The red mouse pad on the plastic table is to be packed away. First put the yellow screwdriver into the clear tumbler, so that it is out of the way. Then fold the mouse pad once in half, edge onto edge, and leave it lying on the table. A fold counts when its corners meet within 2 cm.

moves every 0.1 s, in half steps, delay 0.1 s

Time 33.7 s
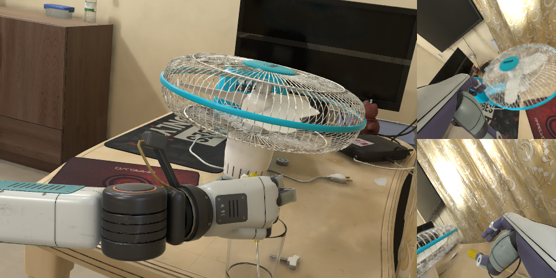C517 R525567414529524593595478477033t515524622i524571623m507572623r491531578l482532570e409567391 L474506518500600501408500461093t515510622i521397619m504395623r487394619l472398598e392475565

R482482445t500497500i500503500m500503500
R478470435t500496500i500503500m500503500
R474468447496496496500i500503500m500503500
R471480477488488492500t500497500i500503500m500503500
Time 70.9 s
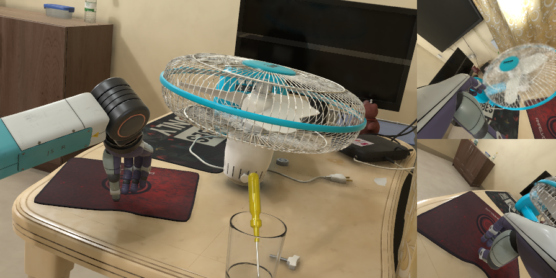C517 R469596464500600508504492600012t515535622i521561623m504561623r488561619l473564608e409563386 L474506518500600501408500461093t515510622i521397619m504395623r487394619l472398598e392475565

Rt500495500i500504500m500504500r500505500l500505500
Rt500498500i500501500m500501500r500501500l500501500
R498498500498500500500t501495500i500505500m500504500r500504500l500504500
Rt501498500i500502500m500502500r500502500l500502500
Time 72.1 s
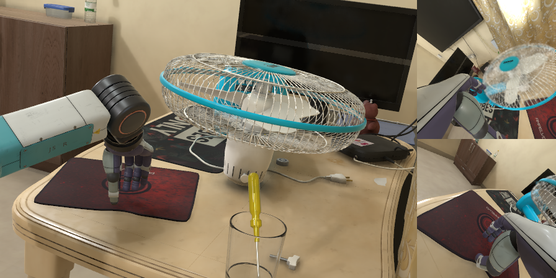C517 R469596463500600505504495600036t515522622i522574623m504573623r487574619l472576608e410562386 L474506518500600501408500461093t515510622i521397619m504395623r487394619l472398598e392475565

Rt500495500i499504500m500505500r500504500l500504499
Rt500498500i499501500m500501500r500501500l500502500
Rt500495500i500504500m500504500r500504500l500504499
Rt500493500i500507500m500507500r500507500l500506498
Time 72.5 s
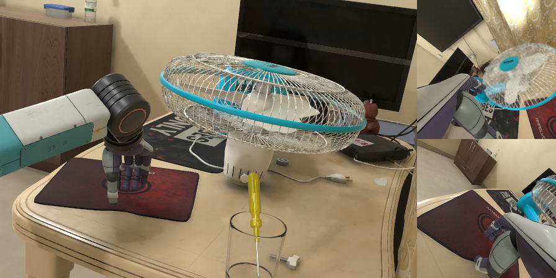C517 R469595463500600504504496600044t515518622i521577623m504577623r487577619l472579607e410562386 L474506518500600501408500461093t515510622i521397619m504395623r487394619l472398598e392475565

Rt500490500i500510500m500510500r500510500l500508498
Rt500489500i500511500m500511500r500511500l500508498
Rl500507498
hold
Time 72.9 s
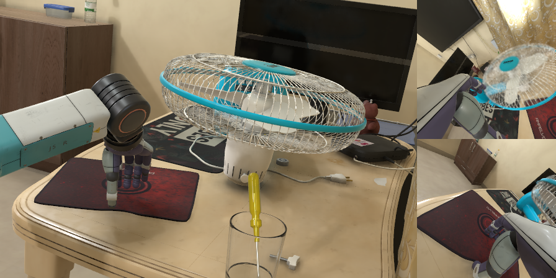C517 R469596463500600504504496600067t515507622i521589623m504589623r487589619l472588605e410562386 L474506518500600501408500461093t515510622i521397619m504395623r487394619l472398598e392475565

hold
R500500500
R500504502
R500508502
R500512502
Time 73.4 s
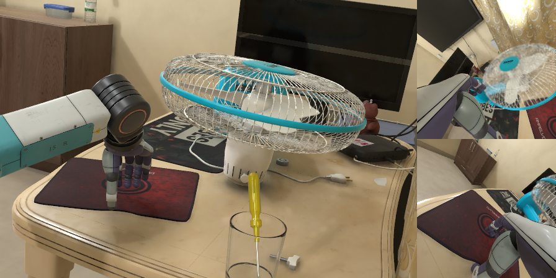C517 R469596463500600504504496600071t515505622i521591622m504591623r487591619l472591603e410562386 L474506518500600501408500461093t515510622i521397619m504395623r487394619l472398598e392475565

R498512502
R498510500
R500508500
hold
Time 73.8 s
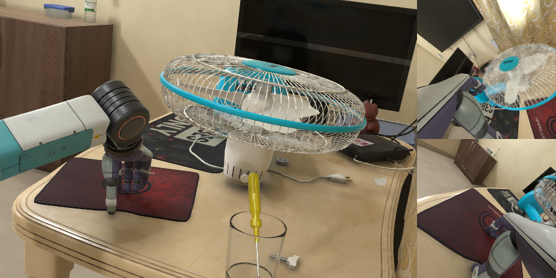C517 R469598463500600504504496600071t515505622i521591622m504591623r487591619l472591603e410563387 L474506518500600501408500460093t515510622i521397619m504395623r487394619l472398598e392475565

R500508500500500500500t500499500
hold
hold
Rt500503500i500497500m500497500r500497500l500498501
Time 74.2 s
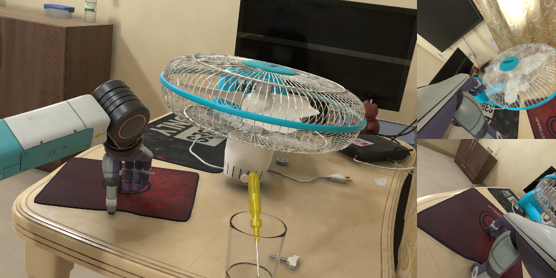C517 R469598463500600503504497600072t515504622i521591622m504591623r487591619l472591603e410563387 L474506518500600501408500461093t515510622i521397619m504395623r487394619l472398598e392475565

Rt500504501m500499500r500494500l500495502
R498508502t500512500i500494501m500496500
Rt500516500i500493501m500495500r500495500l500495501
R498508504504500500500t501523498i500490501m500493500
Rt501518498r500497500l500498501
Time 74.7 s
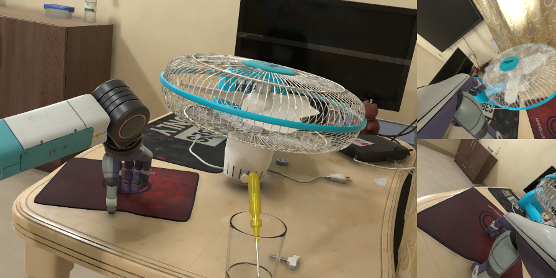C517 R469598463500600503504497600063t515508622i521585623m504587623r487585619l472586605e410563387 L474506518500600501408500460093t515510622i521397619m504395623r487394619l472398598e392475565

Rt501516498i500493500m500495500r500497500l500498501
R500506504504500500500t501513497i500493499m500495499r500497500l500497501
Rt501511498i500492499m500495499r500496500l500497501
Rt501509498i500492499m500495499r500496500l501496501
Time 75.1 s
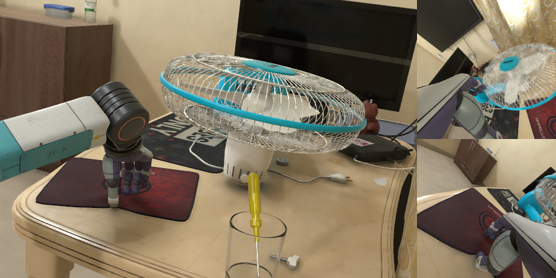C517 R470599464501600505504495600037t516527620i521577624m504580623r487582619l472583606e410563387 L474506518500600501408500460093t515510622i521397619m504395623r487394619l472398598e392475565

R498502500502500502500t501511497i500487498m500490499r500493500l501494501
R498502500t500510497i500486498m500490499r500491500l500491501
R500502500502500500500t500509497i500487498m500491499r500490500l500491501
R500502500t500506498i499490498m500494499r500492500l500492500
